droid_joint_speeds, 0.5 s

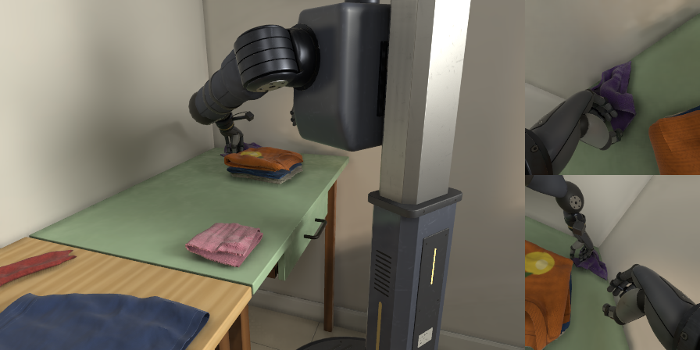R joints 19 32 -25 135 12 -88 36, 496 -172 952, 29 3 -96, 95 8 29, 23, tips 15 28 124, 21 66 126, 4 66 126, -12 66 121, -27 68 109. L joints 68 3 -74 39 75 -46 -17, 699 -24 820, 0 0 -100, -68 73 0, 23, tips 15 -28 124, 21 -66 125, 4 -66 125, -12 -66 122, -27 -69 109. Torso joints 686. Base. Camera -564 622 1201, 82 -49 -31, -52 -85 -4

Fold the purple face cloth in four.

[0.00, 0.00, 0.00, 0.00, 0.00, 0.00, 0.00, 0.76, 0.000, 0.000, 0.000, 0.000, 0.000, 0.000, 0.000, 0.000, 0.000, 0.000, 0.000, 0.000, 0.000, 0.000, 0.000, -0.01, -0.02, 0.01, -0.04, 0.01, 0.02, -0.03, 0.91, 0.002, -0.028, -0.006, 0.000, 0.014, -0.002, 0.000, 0.008, 0.000, 0.001, 0.011, 0.001, -0.001, 0.009, 0.000, 0.000, 0.000, 0.000, 0.000]
